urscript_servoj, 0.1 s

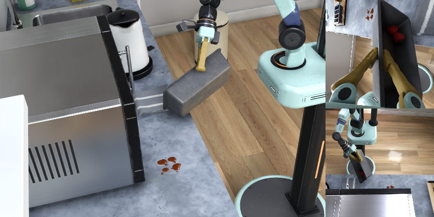R joints 24 14 111 54 63 138, 382 33 151, 36 63 -69, -6 -72 -69, 3. Torso joints 743. Camera 730 1159 923, -15 -77 -62, -97 24 -7
servoj([0.4240, 0.2524, 1.9367, 0.9461, 1.1026, 2.4023])
rq_move(247)
set_torso([0.743])

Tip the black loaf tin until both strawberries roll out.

servoj([0.4298, 0.2506, 1.9419, 0.9553, 1.1060, 2.3899])
rq_move(255)
